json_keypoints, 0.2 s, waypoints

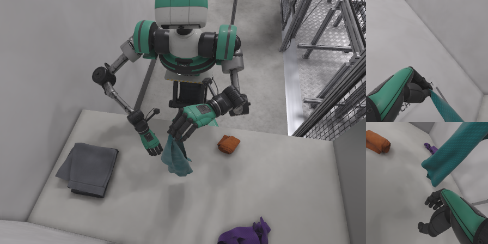R 480 -94 946, -6 -5 -100, 69 72 -8, 49, tips 15 15 124, 21 79 125, 4 79 125, -12 79 122, -27 81 109. L 588 79 1382, 56 -60 -58, -40 42 -82, 0, tips 15 -45 124, 22 -51 126, 4 -46 123, -13 -47 122, -28 -49 109. Base. Camera 854 210 1950, -47 -17 -87, -20 98 -8
{"right": {"points": [486.9, -87.5, 1065.2, 455.8, -118.2, 948.3, 503.3, -69.0, 942.8], "thumb": [15.0, 15.2, 124.3], "index": [20.6, 78.6, 125.1], "middle": [4.0, 78.9, 125.4], "ring": [-12.4, 78.6, 121.6], "little": [-27.4, 80.9, 109.2]}, "left": {"points": [521.5, 150.1, 1451.9, 584.1, 82.7, 1374.2, 592.1, 74.3, 1390.5], "thumb": [14.6, -44.7, 123.9], "index": [21.6, -51.4, 126.0], "middle": [4.2, -45.6, 123.0], "ring": [-12.9, -47.3, 121.8], "little": [-27.9, -49.2, 109.0]}, "base": [0.0, 0.0, 0.000]}

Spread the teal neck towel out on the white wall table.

{"right": {"points": [486.7, -83.8, 1065.6, 455.6, -115.0, 948.8, 503.0, -66.0, 943.2], "thumb": [14.8, 14.7, 124.4], "index": [20.6, 78.8, 125.2], "middle": [3.9, 78.9, 125.5], "ring": [-12.3, 78.7, 121.6], "little": [-27.1, 80.4, 109.1]}, "left": {"points": [521.2, 155.0, 1451.5, 583.9, 87.2, 1374.1, 591.9, 78.9, 1390.5], "thumb": [20.7, -81.9, 101.6], "index": [18.5, -27.0, 114.1], "middle": [4.9, -40.0, 119.8], "ring": [-12.9, -47.8, 121.9], "little": [-27.8, -49.9, 109.0]}, "base": [1.4, -13.5, 0.005]}
